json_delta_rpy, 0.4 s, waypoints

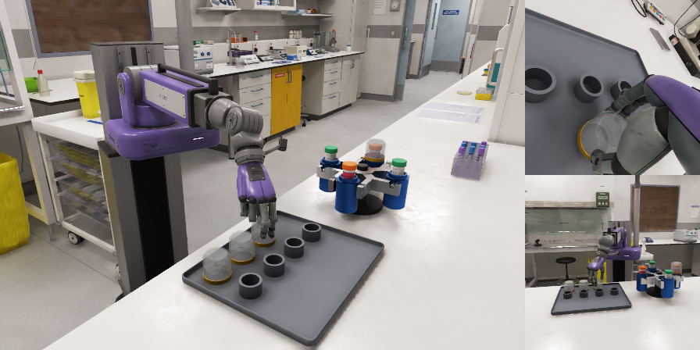R 679 24 45, 0 0 -100, 95 -32 0, 46, tips 16 16 122, 24 77 123, 6 77 123, -8 31 76, -18 32 68. Base. Camera 1284 -375 454, -78 51 -37, 55 84 0

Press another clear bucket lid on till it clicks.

{"arm": {"position": {"x": 2.7, "y": 18.8, "z": 58.6}, "grip": 0.32, "thumb": {"thumb_x": 2.4, "thumb_y": 34.6, "thumb_z": -12.1}, "index": {"index_x": -2.0, "index_y": -18.0, "index_z": -3.0}, "middle": {"middle_x": -1.0, "middle_y": -23.0, "middle_z": -7.0}, "ring": {"ring_x": 0.1, "ring_y": -1.5, "ring_z": -5.7}, "little": {"little_x": 1.8, "little_y": -1.8, "little_z": -6.3}}}
